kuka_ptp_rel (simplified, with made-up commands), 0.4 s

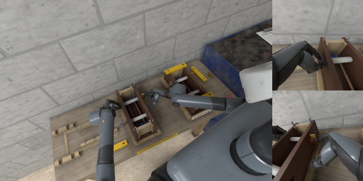R joints 5 36 -41 98 33 -24 68, 531 -82 65, 2 78 -63, 98 -15 -16, 45, tips 17 7 124, 28 94 124, 6 44 75, -13 40 67. L joints 16 27 -28 87 47 -45 38, 605 105 86, -10 -63 -77, -99 -1 14, 6, tips 17 -29 123, 24 -57 125, 6 -45 63, -14 -43 56. Torso joints 824. Base. Camera 98 185 931, 52 -23 -82, -53 -84 -10

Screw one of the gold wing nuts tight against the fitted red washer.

R: PTP_REL {A1 -1.22, A2 0.11, A3 0.44, A4 1.51, A5 -1.09, A6 -0.52, A7 0.44}
R: GRIP(31.4)
R: SET_index({index_x -0.7, index_y -6.8, index_z -2.5})
L: PTP_REL {A1 -0.18, A2 0.06, A3 0.03, A4 0.30, A5 -0.14, A6 -0.03, A7 0.11}
L: GRIP(0.0)
